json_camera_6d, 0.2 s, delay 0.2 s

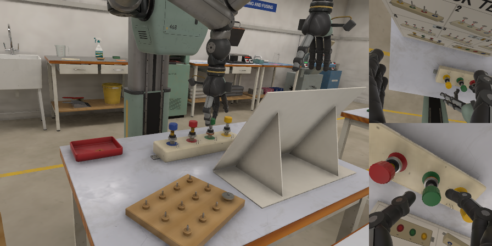R 91 -15 885, -7 95 30, 42 -25 87, 44, tips 0 -31 145, 23 104 128, 0 30 147, -23 104 128. L 376 -174 783, -7 95 31, -76 15 -63, 126, tips 0 76 145, 23 -74 147, 0 -74 147, -23 -74 147. Base. Camera 357, 7 -95 -30
{"right": {"position": [0.091, -0.015, 0.885], "rotation": [-0.905, -0.185, 0.383, 0.420, -0.249, 0.873], "gripper": 0.044, "thumb": [0.000, -0.031, 0.145], "index": [0.023, 0.104, 0.128], "middle": [0.000, 0.030, 0.147], "ring": [-0.023, 0.104, 0.128]}, "left": {"position": [0.376, -0.174, 0.783], "rotation": [0.646, 0.278, -0.711, -0.760, 0.146, -0.634], "gripper": 0.126, "thumb": [0.000, 0.076, 0.145], "index": [0.023, -0.074, 0.147], "middle": [0.000, -0.074, 0.147], "ring": [-0.023, -0.074, 0.147]}, "base": [0.000, 0.000, 0.000]}

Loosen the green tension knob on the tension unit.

{"right": {"position": [0.092, -0.015, 0.886], "rotation": [-0.264, -0.311, 0.913, 0.962, -0.021, 0.271], "gripper": 0.043, "thumb": [0.000, -0.031, 0.145], "index": [0.023, 0.104, 0.129], "middle": [0.000, 0.030, 0.147], "ring": [-0.023, 0.104, 0.129]}, "left": {"position": [0.376, -0.174, 0.783], "rotation": [0.646, 0.277, -0.711, -0.760, 0.146, -0.634], "gripper": 0.126, "thumb": [0.000, 0.076, 0.145], "index": [0.023, -0.074, 0.147], "middle": [0.000, -0.074, 0.147], "ring": [-0.023, -0.074, 0.147]}, "base": [0.000, 0.000, 0.000]}
